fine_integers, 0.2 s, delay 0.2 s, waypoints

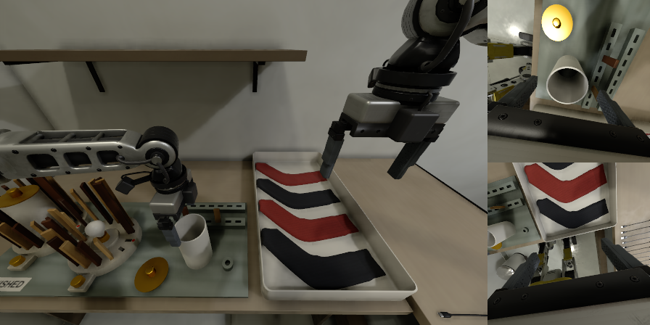R 353 -197 375, 0 0 -100, 0 -100 0, 110. L 376 158 194, 0 1 -100, 100 0 0, 106. Base. Camera 128 1 548, 82 2 -58, 2 -100 0
35272,-19700,37505,-31412,-1,1,11000,37640,15805,19437,-22148,-22163,-116,10621,0,0,0

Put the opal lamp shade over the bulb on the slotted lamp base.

35276,-19667,37540,-31413,-4,-7,11000,37625,14782,18910,-22166,-22230,-47,10621,-12,10,1
